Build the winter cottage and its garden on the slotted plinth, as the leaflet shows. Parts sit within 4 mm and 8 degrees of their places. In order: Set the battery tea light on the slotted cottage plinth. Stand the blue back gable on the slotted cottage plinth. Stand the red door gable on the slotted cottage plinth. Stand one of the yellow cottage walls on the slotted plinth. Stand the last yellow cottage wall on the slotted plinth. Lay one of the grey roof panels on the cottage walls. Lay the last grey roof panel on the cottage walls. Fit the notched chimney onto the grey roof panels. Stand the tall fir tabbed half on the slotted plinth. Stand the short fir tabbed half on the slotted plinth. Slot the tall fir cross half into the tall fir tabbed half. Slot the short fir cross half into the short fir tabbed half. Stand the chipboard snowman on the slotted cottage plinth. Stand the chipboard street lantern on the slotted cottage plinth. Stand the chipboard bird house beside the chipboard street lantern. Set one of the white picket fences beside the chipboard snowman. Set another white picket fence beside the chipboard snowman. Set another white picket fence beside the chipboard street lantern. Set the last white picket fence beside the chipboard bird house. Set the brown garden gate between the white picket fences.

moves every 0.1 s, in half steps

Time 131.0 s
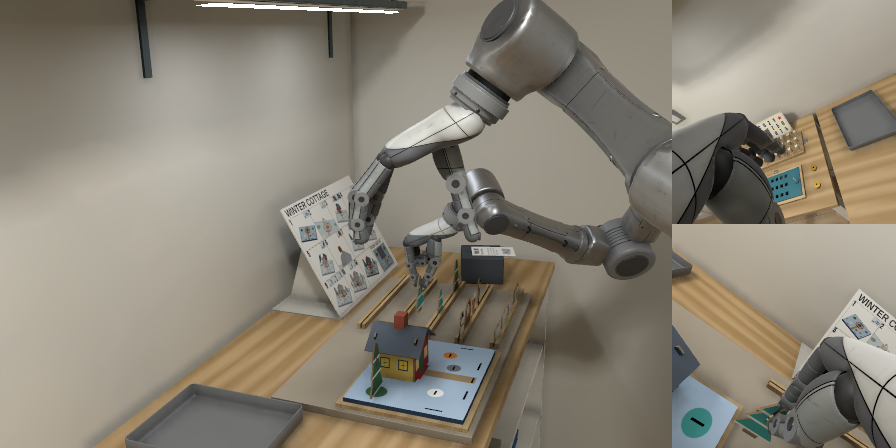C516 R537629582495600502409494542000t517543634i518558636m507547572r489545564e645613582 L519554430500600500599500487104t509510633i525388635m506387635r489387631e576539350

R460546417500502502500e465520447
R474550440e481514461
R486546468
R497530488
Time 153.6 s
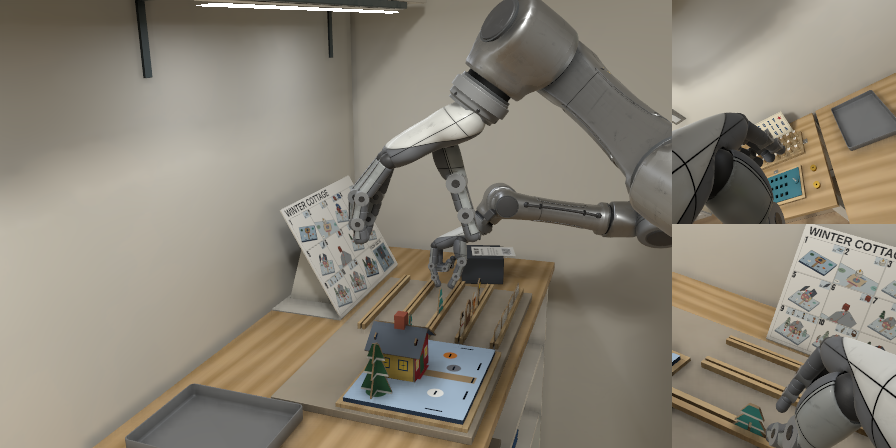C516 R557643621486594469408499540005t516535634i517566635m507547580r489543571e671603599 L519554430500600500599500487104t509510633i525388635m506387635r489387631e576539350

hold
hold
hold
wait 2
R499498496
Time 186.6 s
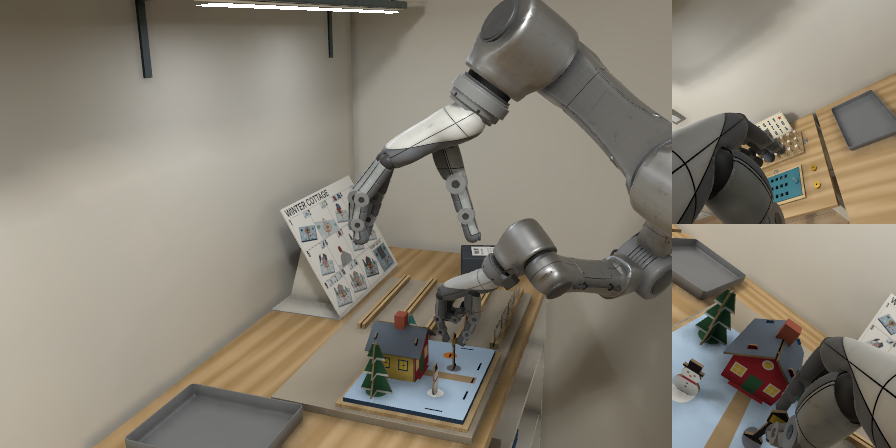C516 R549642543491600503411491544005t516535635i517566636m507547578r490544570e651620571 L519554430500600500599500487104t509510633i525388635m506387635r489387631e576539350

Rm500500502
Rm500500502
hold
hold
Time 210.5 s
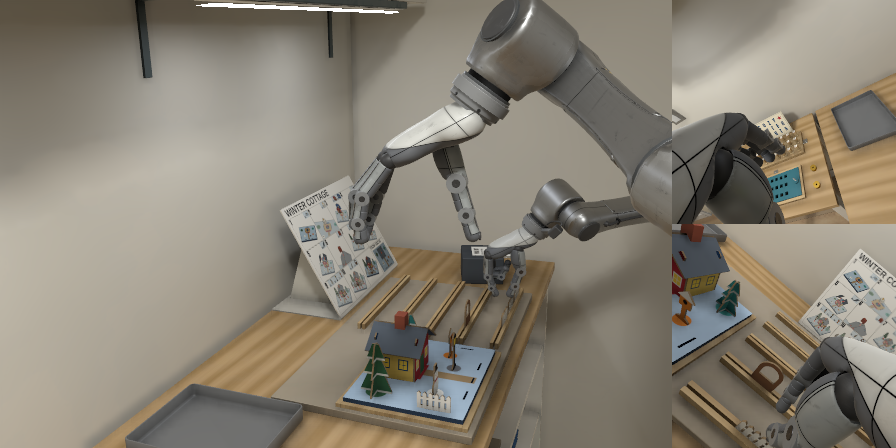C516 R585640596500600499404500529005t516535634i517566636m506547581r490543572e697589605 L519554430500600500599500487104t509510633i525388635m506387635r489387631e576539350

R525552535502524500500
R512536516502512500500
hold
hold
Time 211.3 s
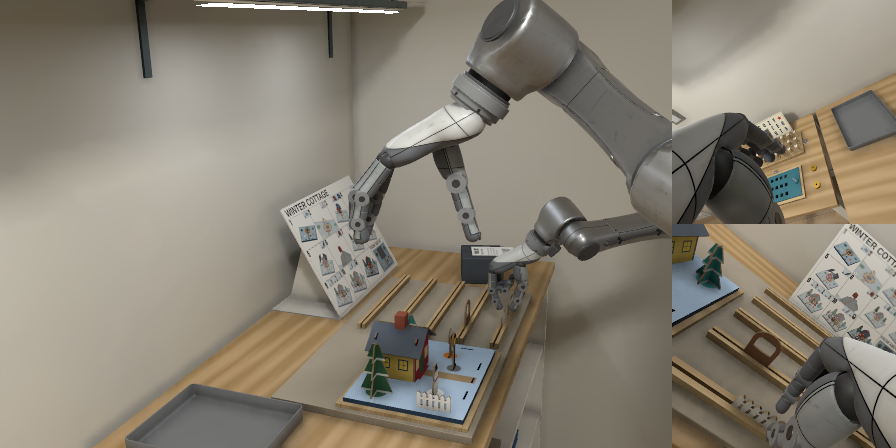C516 R588651601500600500409500541004t516536634i517564636m506547581r490543572e700595598 L519554430500600500599500487104t509510633i525388635m506387635r489387631e576539350

R502528500t501504500
R502518500t501504500i501493499
Rt501504500i501495499
hold
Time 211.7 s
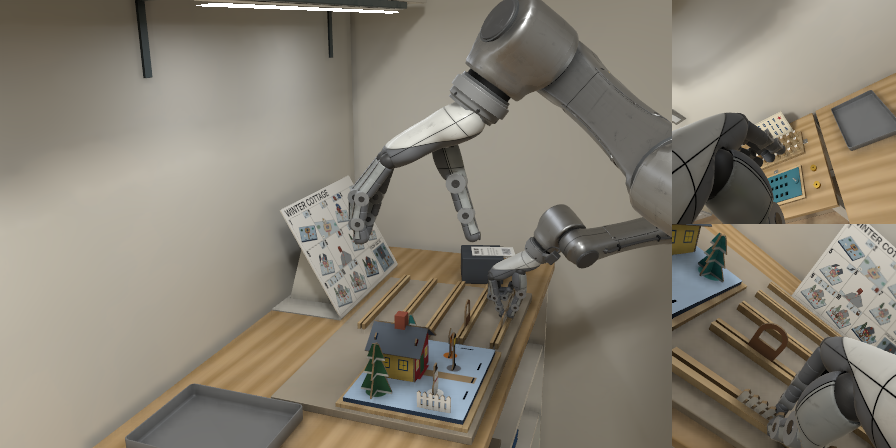C516 R588654601500600500409500541000t517541634i518557636m506547581r490543572e700596596 L519554430500600500599500487104t509510633i525388635m506387635r489387631e576539350

Rt500501500i500499500
Rt500504498i500494498m501500498r500500498
Rt500505498i501493498m501500496r500500497
Rt500506499i501493498r500500497
Rt500505499m500500497r500500497
R501498498m500500497r500500497
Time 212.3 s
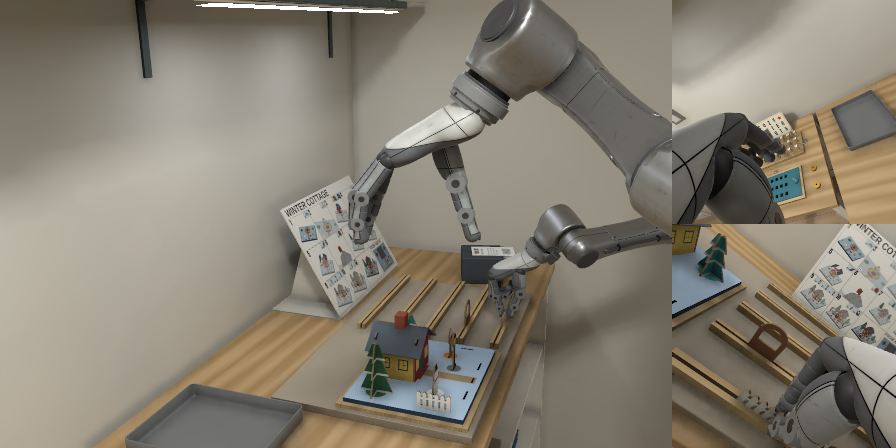C516 R588654601500600500409500541000t517541634i518557636m507547576r490544568e700596596 L519554430500600500599500487104t509510633i525388635m506387635r489387631e576539350

Rt500505498m500500497r500500497
R501498498t500505498m500500497r500501497
hold
hold
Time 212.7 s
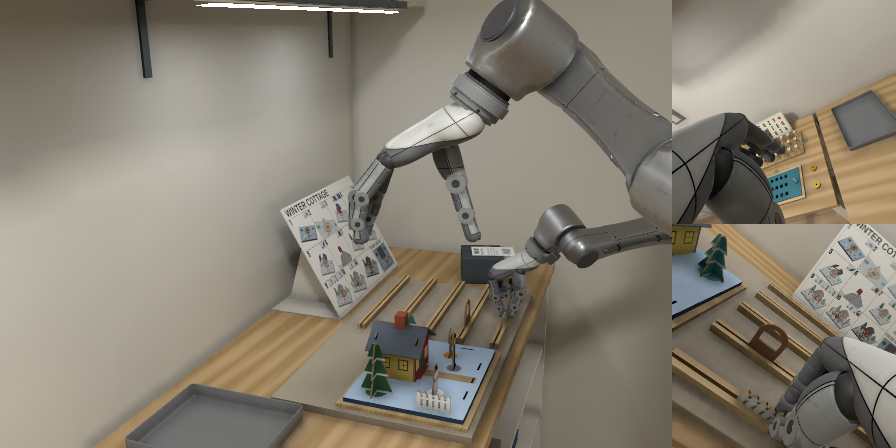C516 R588654600500600500409500541000t517541634i518557636m507547573r490544564e700597596 L519554430500600500599500487104t509510633i525388635m506387635r489387631e576539350

R501480498
R500462492
R488458468
R473464438
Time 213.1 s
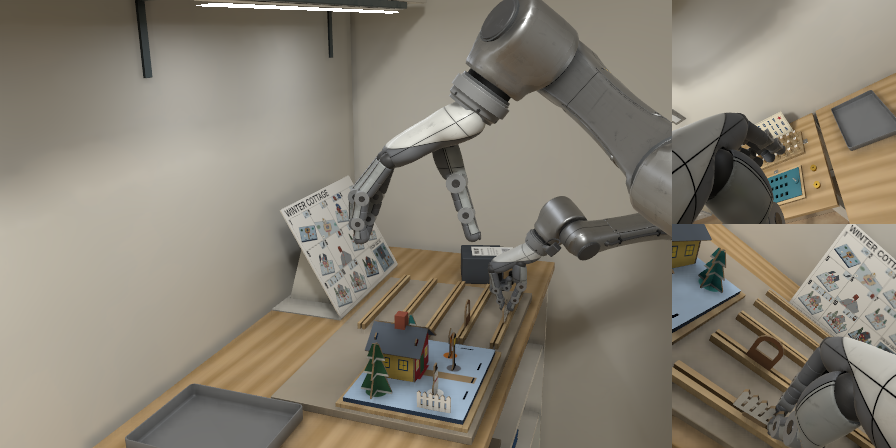C516 R587648598500600500409500541000t517541634i518556636m507547572r490545564e699596597 L519554430500600500599500487104t509510633i525388635m506387635r489387631e576539350

R463470418500502502500
R458476409e440548473
R458480407e433548468
R458482405500500502500e428550463
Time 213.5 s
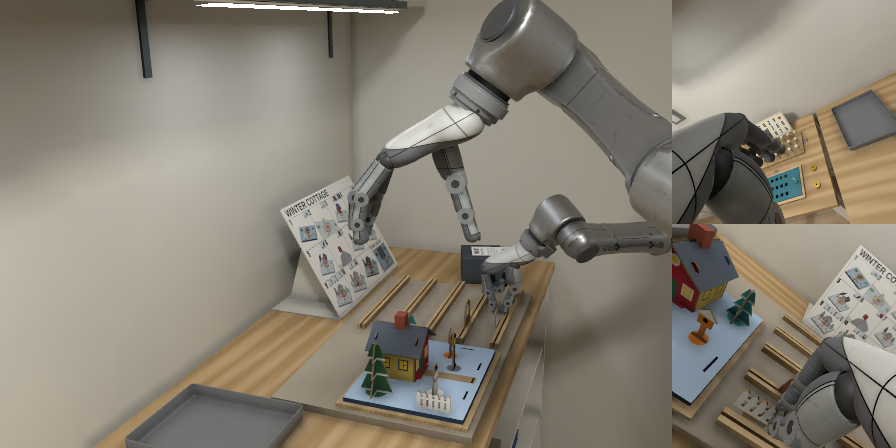C516 R578643579499600501409499542000t517541634i518556636m507547572r490545564e687606591 L519554430500600500599500487104t509510633i525388635m506387635r489387631e576539350

R459484405e426548456
R460486407500502502500e425546450
R460488407e422540446
R458488405
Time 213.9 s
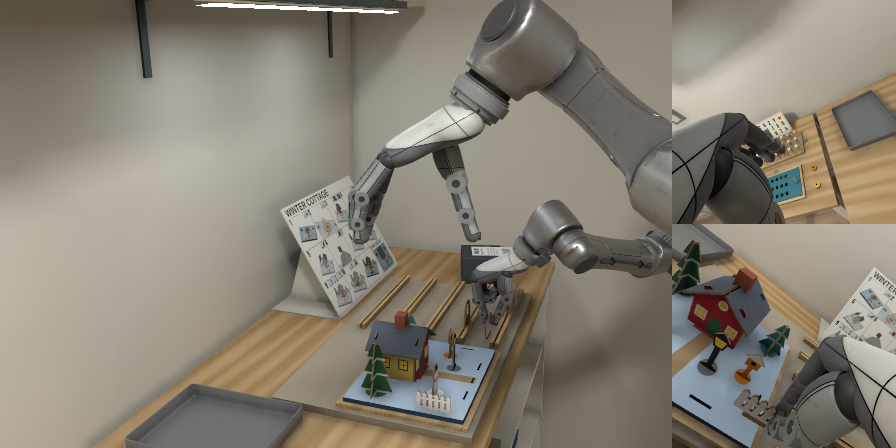C516 R570641562498600502410497543000t517541634i518556636m507547572r490545564e672616581 L519554430500600500599500487104t509510633i525388635m506387635r489387631e576539350

R458490405
R459494405500500502500
R460498407
R460502407500502502500e432516436
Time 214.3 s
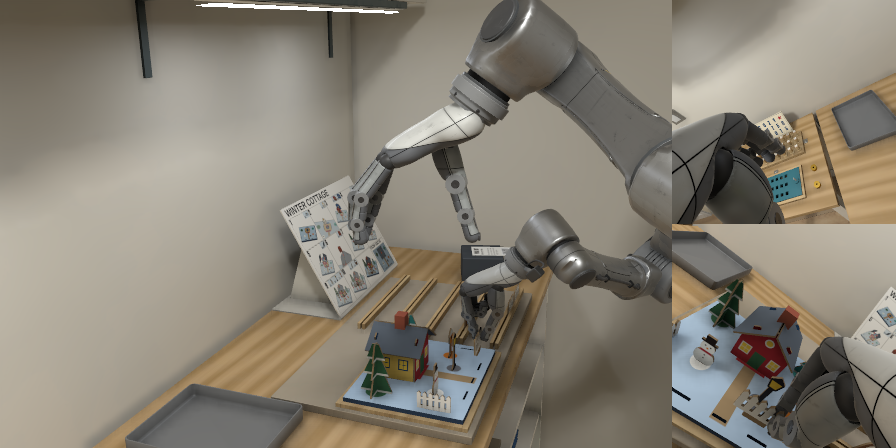C516 R560639539497600502410496543000t517541634i518556636m507547572r490545564e657622567 L519554430500600500599500487104t509510633i525388635m506387635r489387631e576539350

R461514411e441512440
R463528418500500502500e454510443
R477540444e479508462
R490544474499500502500e498504484
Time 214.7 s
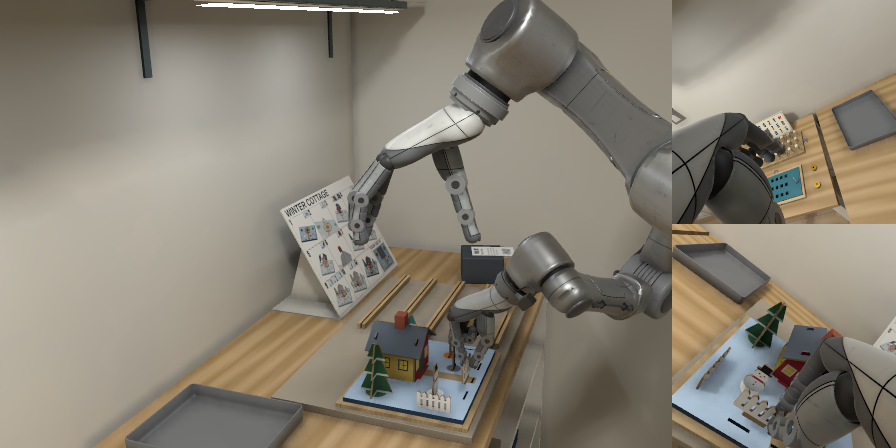C516 R552645522496600503410495543000t517541634i518556636m507547572r490545564e647624555 L519554430500600500599500487104t509510633i525388635m506387635r489387631e576539350

R499530494
hold
hold
hold
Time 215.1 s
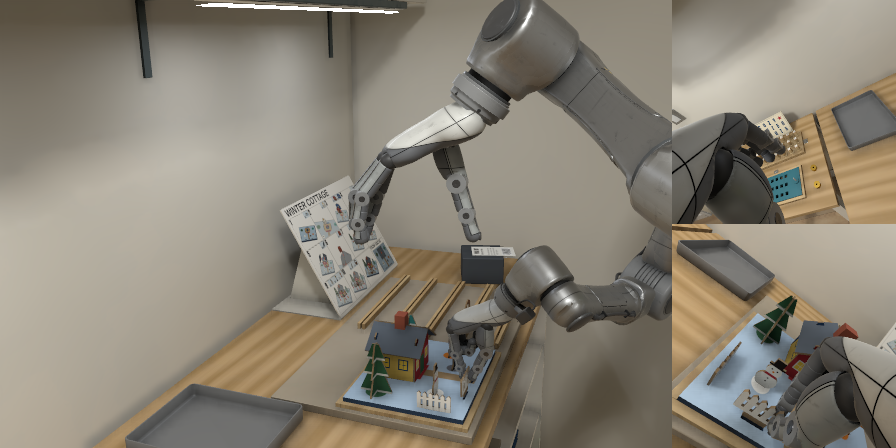C516 R552649521495600503410495544000t517541634i518556636m507547572r490545564e648624555 L519554430500600500599500487104t509510633i525388635m506387635r489387631e576539350

hold
hold
R503498503
hold
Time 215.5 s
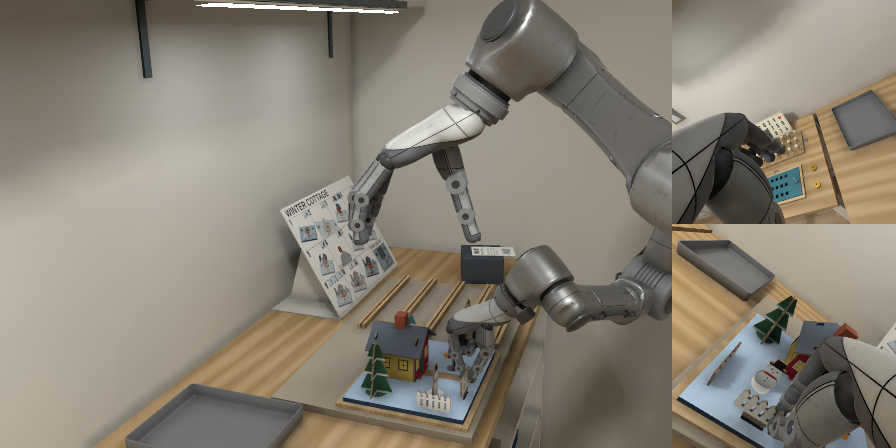C516 R552649521495600503410495544000t517541634i518556636m507547572r490545564e648624555 L519554430500600500599500487104t509510633i525388635m506387635r489387631e576539350

R503500503
hold
hold
hold
R503500503501500504500
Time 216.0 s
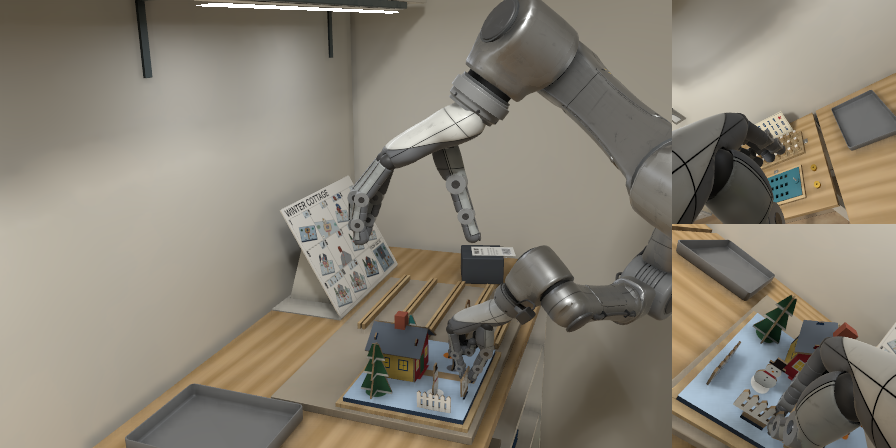C516 R552649521495600503410494544000t517541634i518556636m507547572r490545564e648624555 L519554430500600500599500487104t509510633i525388635m506387635r489387631e576539350

R505502503501500506500
R505504503
R502504501
R502504501
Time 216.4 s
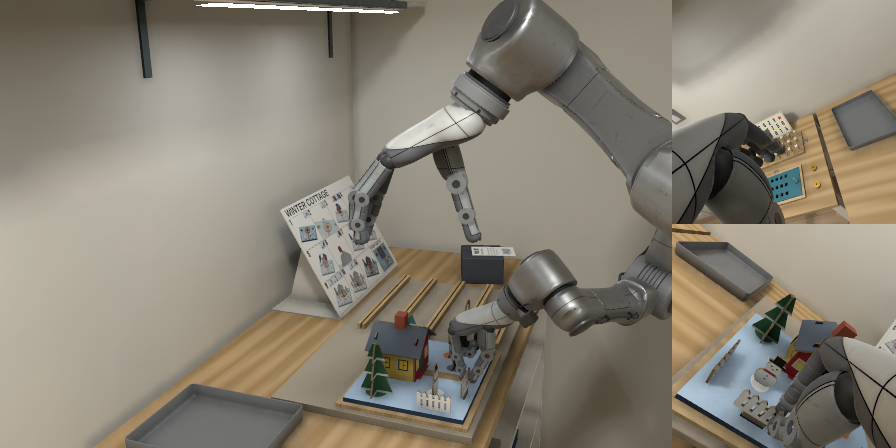C516 R552650522493600503410492544000t517541634i518556636m507547572r490545564e650624556 L519554430500600500599500487104t509510633i525388635m506387635r489387631e576539350

R502504501
R502506501
R502506501
hold
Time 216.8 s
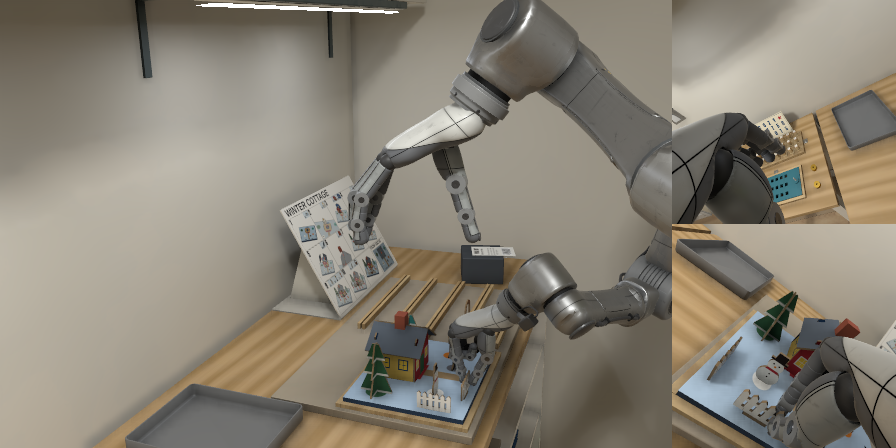C516 R552651522493600503410492544000t517541634i518556636m507547572r490545564e650625556 L519554430500600500599500487104t509510633i525388635m506387635r489387631e576539350

hold
hold
R502504501t500504499m500500499
R502506501t500503499i501495498
R502504501t500503499m500500501r499500501
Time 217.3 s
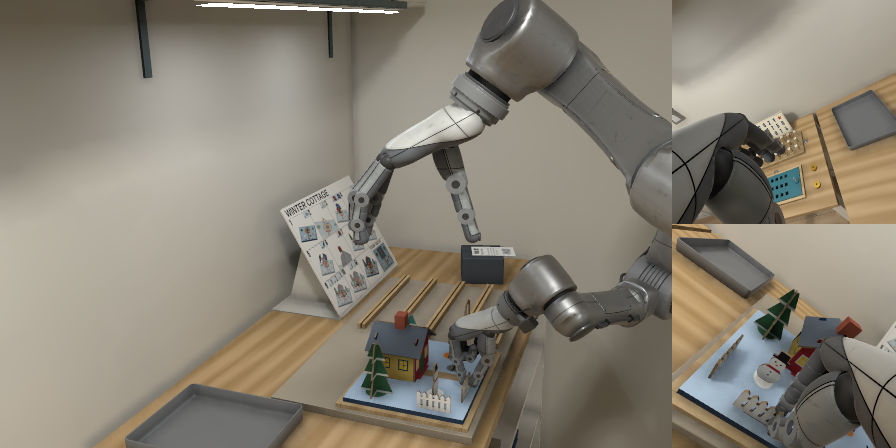C516 R552652522493600503410492543000t517540634i518556635m507547572r490545564e651625556 L519554430500600500599500487104t509510633i525388635m506387635r489387631e576539350

Rt500503499i501497499r500500501
Rt500501500i500499500m500500501
Rt500500501i499500500m500500499r501500499
Rt500499500i499500500r500500499
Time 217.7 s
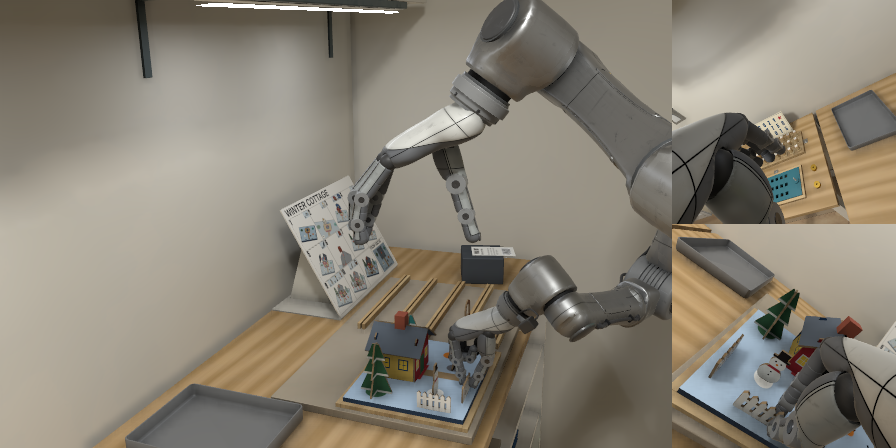C516 R552652522493600503410492543000t517540635i518557636m507547572r490545564e651625556 L519554430500600500599500487104t509510633i525388635m506387635r489387631e576539350

Ri500501500
Rt500499499
Rt500497500i500503500
Rt499494500i499508500m500500502r500500502
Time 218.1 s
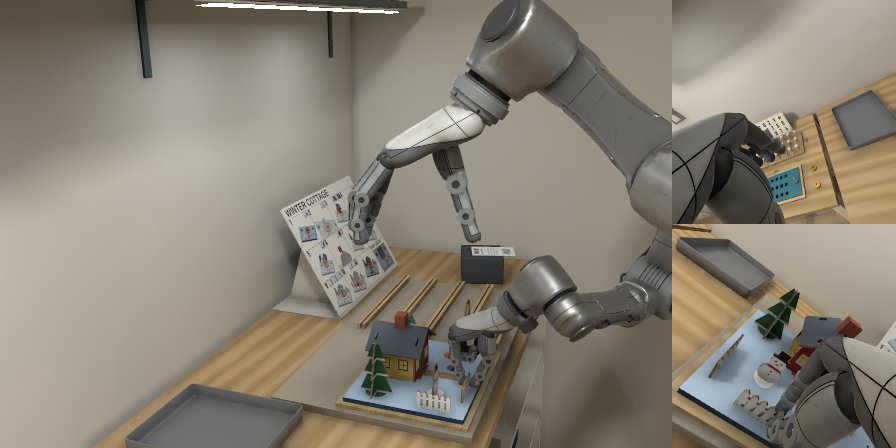C516 R552652522493600503410492543000t516537634i518559636m507547572r489545564e651625556 L519554430500600500599500487104t509510633i525388635m506387635r489387631e576539350

Rt499496500m500500505r500499505
Rm500500502r500499505
Rt500501500m500500502r500499504
Rm500500502r500500503
hold
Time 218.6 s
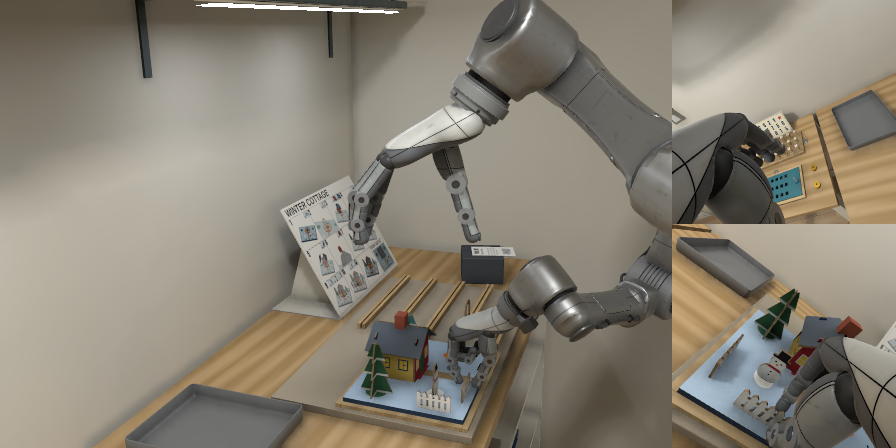C516 R552652522493600503410492543005t516535634i517565636m507547577r490543571e651625556 L519554430500600500599500487104t509510633i525388635m506387635r489387631e576539350

Rm499500502
Rm499500502
Rm500500502
Rm500500502
R502496500
R502478500
R507462504
